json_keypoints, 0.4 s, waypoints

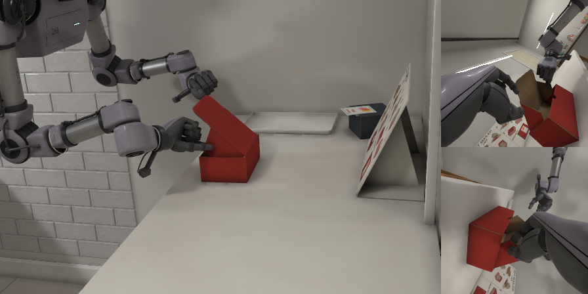R 468 -77 100, 89 30 -33, -29 95 8, 0, tips 15 40 124, 21 53 125, 5 45 63, -12 43 56, -28 40 51. L 420 146 156, 61 -62 -50, -1 62 -78, 17, tips 15 -25 124, 22 -69 125, 5 -44 74, -11 -40 66, -27 -38 59. Base. Camera 852 -1404 588, -24 91 -34, 97 23 -8
{"right": {"points": [361.1, -112.9, 140.2, 471.2, -86.1, 99.4, 465.3, -67.0, 101.1], "thumb": [14.7, 40.2, 124.0], "index": [20.9, 52.8, 125.5], "middle": [5.0, 44.7, 63.0], "ring": [-11.8, 43.2, 55.8], "little": [-27.7, 40.1, 51.1]}, "left": {"points": [347.3, 219.9, 215.8, 419.8, 157.0, 141.5, 420.1, 134.2, 170.0], "thumb": [15.0, -24.7, 123.9], "index": [22.4, -68.9, 125.4], "middle": [5.0, -43.5, 74.1], "ring": [-11.3, -40.2, 65.8], "little": [-27.1, -37.8, 59.1]}, "base": [0.0, 0.0, 0.000]}

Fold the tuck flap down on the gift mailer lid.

{"right": {"points": [361.1, -112.9, 140.1, 471.2, -86.1, 99.3, 465.3, -67.0, 100.9], "thumb": [15.8, 47.5, 121.2], "index": [19.9, 44.1, 122.0], "middle": [5.0, 44.7, 62.9], "ring": [-11.7, 43.2, 55.8], "little": [-27.5, 40.1, 51.1]}, "left": {"points": [364.2, 237.9, 226.0, 412.7, 148.9, 159.2, 424.5, 138.0, 192.5], "thumb": [14.9, -24.7, 124.0], "index": [22.2, -69.7, 125.2], "middle": [5.0, -43.4, 73.4], "ring": [-11.6, -40.7, 65.4], "little": [-27.4, -38.1, 59.1]}, "base": [0.0, -0.1, 0.000]}
